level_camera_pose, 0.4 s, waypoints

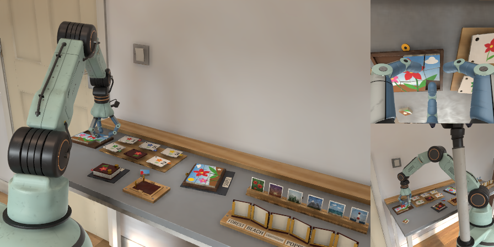R -329 599 1396, -1 100 0, 48 0 -88, 44, tips 0 -30 133, 26 15 133, -26 15 133. Base. Camera 1427, 1 36 93, 100 -3 0
R418650599499600500548500412044t500500500i500500500m500500500 B500500500

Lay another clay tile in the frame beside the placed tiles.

R414647597499600500573501432046t500499500i501501500m498501500
